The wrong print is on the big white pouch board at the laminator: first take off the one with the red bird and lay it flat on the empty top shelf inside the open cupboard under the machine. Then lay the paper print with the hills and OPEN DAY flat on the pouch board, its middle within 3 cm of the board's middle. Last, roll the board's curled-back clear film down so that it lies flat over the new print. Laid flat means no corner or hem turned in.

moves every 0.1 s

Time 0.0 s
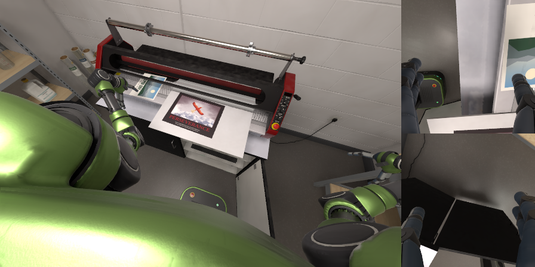C562 R698666290508600504524502403126t500425646i512574647m488574647e617628245 L382666406497600509544493590126t500575645i512426647m488426647e419634314

R499499499t500501500i500499500m500499500 L500499499t500499500i500501500m500501500
R493499501501498498500t500509500i500491500m500491500 L499499498500502502500t500491500i500509500m500509500
R482498505501494496500t500512500i500488500m500488500 L497498497500506505500t500488500i500512500m500512500
R468497510502488492500t500511500i500489500m500489500 L495497496500511509500t500489500i500511500m500511500
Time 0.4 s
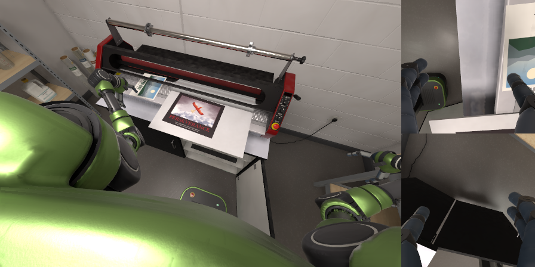C562 R695666291511599505528502404112t500435646i512564647m488564647e615629245 L381666406494599509547495588113t500566646i512436647m488436647e419634314

R455496515502484489500t500510499i500490499m500490499 L494496495499515512500t500489500i500511500m500511500
R447496517503481487500t500511500i500489500m500489500 L493495495499517515500t500489500i500511500m500511500
R444496518503480487500t500511500i500489500m500489500 L492495494499518516500t500489500i500511500m500511500
R444496518503480487500t500512500i500488500m500488500 L492495494499519516500t500489500i500511500m500511500
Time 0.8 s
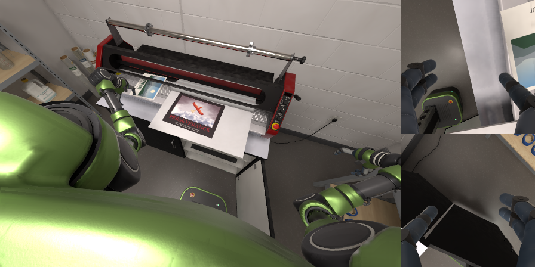C562 R679664298524596512548499412088t500447646i512552647m488552647e601640244 L379665404479597511563505577088t500553646i512448647m488448647e421635313

R444496518503479487500t500511500i500489500m500489500 L493495493499519516500t500489500i500511500m500511500
R444496517503479487500t500511500i500489500m500489500 L493494494499519516500t500489500i500511500m500511500
R445496517503479487500t500511500i500488500m500488500 L493495494499519516500t500489500i500512500m500512500
R445496517503480487500t500512500i500488500m500488500 L493495493499519516500t500489500i500512500m500512500
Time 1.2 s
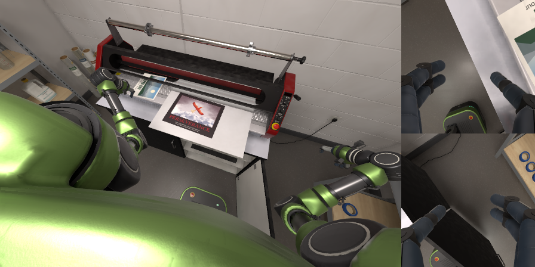C562 R660663304535591522567492426061t500460646i512538647m488538647e586648242 L376663403464592516577519561063t500540646i512461647m488461647e422636312

R445496518503480487500t500512500i500488500m500488500 L493495493499518516500t500488500i500512500m500512500
R444496518503480487500t500512500i500488500m500488500 L492495493499518517500t500488500i500512500m500512500
R445496518504479487500t500502500i500498500m500498500 L492494493499519516500t500494500i500504500m500504500
R445497518504479487500t500510497i500492498m500492498 L492495493498519516500t500491497i500508498m500508498
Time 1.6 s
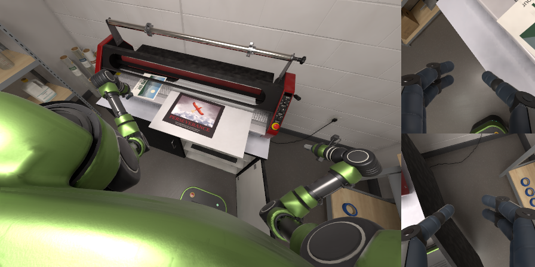C562 R644662310542585532579484440040t500471646i512528647m488528647e572652238 L374662401453585523583533546040t500529646i512472647m488472647e425639309

R446497517504479487500t500505500i500495500m500495500 L492494493498519515500t500495500i500505500m500505500
R446497518503479487500t500510497i500492498m500492498 L493495493498520515500t500491497i500507498m500507498
R446497519503479488500t500518494i500486496m500486496 L492494492497520514500t500482494i500514496m500514496
R447498520503479488500t500504499i500497499m500497499 L492494492496520514500t500496499i500503499m500503499
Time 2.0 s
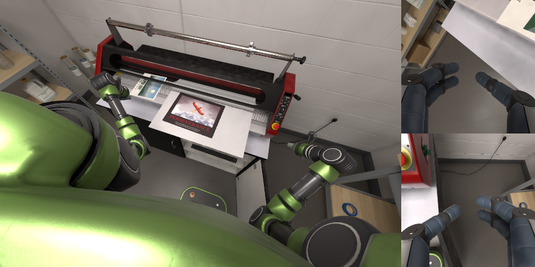C562 R624660318545576547588471463016t500485642i512517644m488517644e562654233 L370660399445576535584550523016t500515642i512482644m488482644e426641307

R448500521503478489500t500508498i500493499m500493499 L491493493496520513500t500492498i500508499m500508499
R449501522502478490500t500489504i500507503m500507503 L492494493496521513500t500510504i500494503m500494503
R450502523502477490500t500491503 L492493493496521513500
R450502524502477490500 L493493493495521513500t500509503
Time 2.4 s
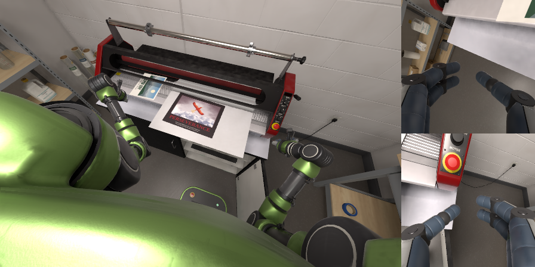C562 R607661326540569560591461485026t500478645i512521646m488521646e556655228 L367658398444569545578563500025t500521645i512479646m488479646e426642305

R450503524502477490500 L493493493495521512500
R451503524502477491500 L493493493495521512500
R451503524501477491500 L493493493495521512500i500499500m500499500
R451503524501477491500 L493493493494521512500
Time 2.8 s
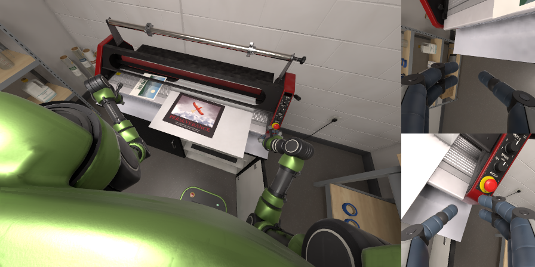C562 R590662335531564570586450508030t500476645i512523647m488523647e555655227 L365655396447565555566572479029t500524645i512478647m488478647e426642303

R451503525501477491500 L494494493494521511500
R451503525502477491500 L494493494494521511500
R451502525502477491500 L494493494494521511500
R451503525502477490500 L494493494494521511500
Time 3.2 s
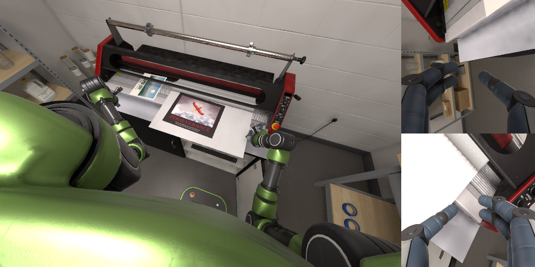C562 R575662343520561577577442526030t500476645i512523647m488523647e555655230 L363654395452562562551577461030t500524645i512477647m488477647e425642302

R451503526502477490500 L494493494494521511500
R452503527502477490500 L495494495495517509500
R453504529502477491500 L497496496
R454505531501477491500
